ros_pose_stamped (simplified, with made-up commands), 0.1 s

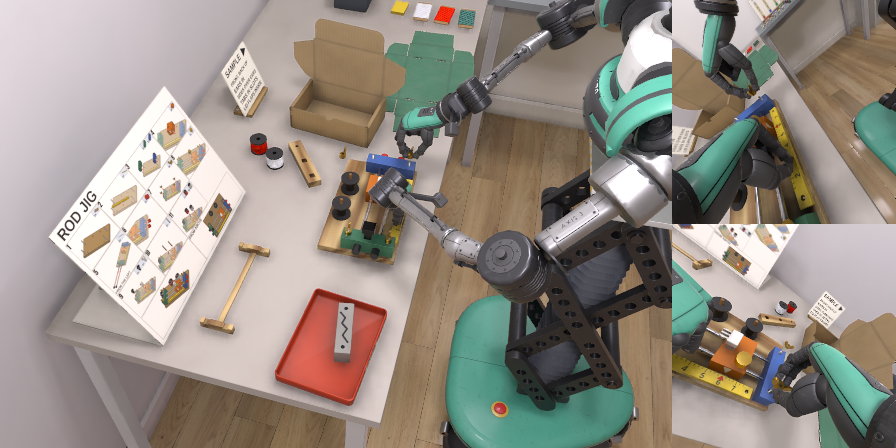R 430 -127 97, 7 1 -100, 99 -13 6, 7, tips 15 35 124, 24 58 125, 6 56 125, -10 42 56, -22 42 51. L 428 41 44, 0 0 -100, 1 100 0, 0, tips 13 -39 124, 19 -49 125, 6 -43 68, -10 -41 61, -22 -40 55. Base. Camera 336 1060 1157, 15 -65 -75, -97 -23 1
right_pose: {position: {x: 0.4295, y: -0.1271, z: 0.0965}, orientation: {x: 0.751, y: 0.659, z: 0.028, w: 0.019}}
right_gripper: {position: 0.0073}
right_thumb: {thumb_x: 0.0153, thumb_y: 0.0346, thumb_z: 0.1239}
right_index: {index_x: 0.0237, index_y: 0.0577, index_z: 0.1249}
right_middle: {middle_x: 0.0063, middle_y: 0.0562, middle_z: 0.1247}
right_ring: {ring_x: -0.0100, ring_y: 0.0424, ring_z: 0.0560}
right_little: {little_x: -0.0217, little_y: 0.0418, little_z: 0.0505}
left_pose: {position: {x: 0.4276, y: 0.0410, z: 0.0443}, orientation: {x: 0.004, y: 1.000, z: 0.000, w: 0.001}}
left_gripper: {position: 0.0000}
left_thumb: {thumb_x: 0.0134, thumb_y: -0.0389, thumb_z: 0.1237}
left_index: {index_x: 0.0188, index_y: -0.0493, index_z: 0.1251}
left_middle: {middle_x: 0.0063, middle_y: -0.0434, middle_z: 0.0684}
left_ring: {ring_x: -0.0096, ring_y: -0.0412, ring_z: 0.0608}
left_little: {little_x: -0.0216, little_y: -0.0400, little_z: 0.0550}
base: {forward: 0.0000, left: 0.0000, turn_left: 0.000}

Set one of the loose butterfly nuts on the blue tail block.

right_pose: {position: {x: 0.4298, y: -0.1283, z: 0.0882}, orientation: {x: 0.751, y: 0.659, z: 0.025, w: 0.015}}
right_gripper: {position: 0.0000}
right_thumb: {thumb_x: 0.0165, thumb_y: 0.0475, thumb_z: 0.1199}
right_index: {index_x: 0.0221, index_y: 0.0515, index_z: 0.1233}
right_middle: {middle_x: 0.0054, middle_y: 0.0511, middle_z: 0.1225}
right_ring: {ring_x: -0.0101, ring_y: 0.0426, ring_z: 0.0558}
right_little: {little_x: -0.0213, little_y: 0.0418, little_z: 0.0505}
left_pose: {position: {x: 0.4266, y: 0.0413, z: 0.0377}, orientation: {x: 0.005, y: 1.000, z: -0.001, w: -0.001}}
left_thumb: {thumb_x: 0.0137, thumb_y: -0.0418, thumb_z: 0.1229}
left_index: {index_x: 0.0188, index_y: -0.0506, index_z: 0.1251}
left_middle: {middle_x: 0.0063, middle_y: -0.0434, middle_z: 0.0692}
left_ring: {ring_x: -0.0098, ring_y: -0.0414, ring_z: 0.0615}
left_little: {little_x: -0.0213, little_y: -0.0400, little_z: 0.0549}
base: {forward: 0.0000, left: -0.0001, turn_left: 0.000}
